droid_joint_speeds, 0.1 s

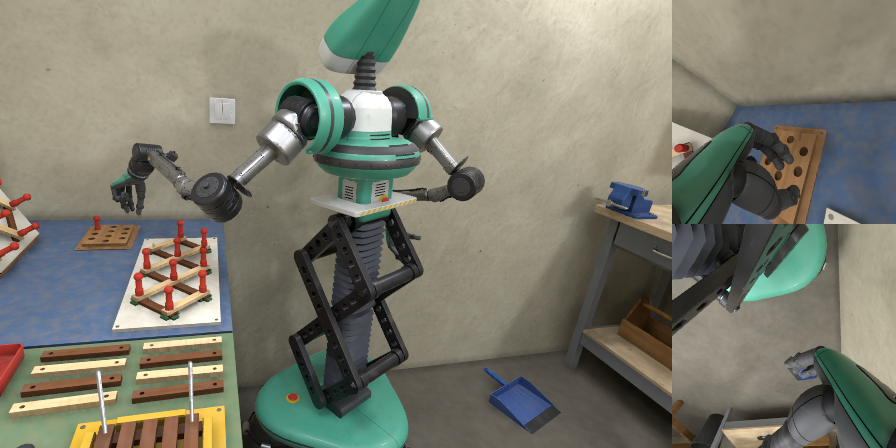R joints -55 10 0 132 0 -109 0, -55 -261 -18, -94 -18 -28, 29 -4 -95, 96, tips 15 -12 123, 21 106 124, 4 106 125, -13 107 122, -28 104 102. L joints 7 48 7 95 39 -67 15, 495 477 100, -1 -1 -100, -97 -26 1, 26, tips 15 -27 124, 24 -67 126, 7 -68 126, -10 -40 66, -22 -39 59. Torso joints 316. Base. Camera -808 957 557, 64 -69 -34, -71 -70 9

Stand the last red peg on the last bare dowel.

[0.00, 0.00, 0.00, 0.00, 0.00, 0.00, 0.00, 0.00, 0.000, 0.000, 0.000, 0.000, 0.000, 0.000, 0.000, 0.000, 0.000, 0.000, 0.000, 0.000, 0.000, 0.000, 0.000, 1.19, -0.15, -0.57, -1.38, 0.12, 0.23, -0.67, 0.73, 0.000, 0.000, 0.000, 0.000, 0.000, 0.000, 0.000, 0.000, 0.000, 0.000, 0.000, 0.000, 0.000, 0.000, 0.000, 0.000, 0.000, 0.000, 0.00]
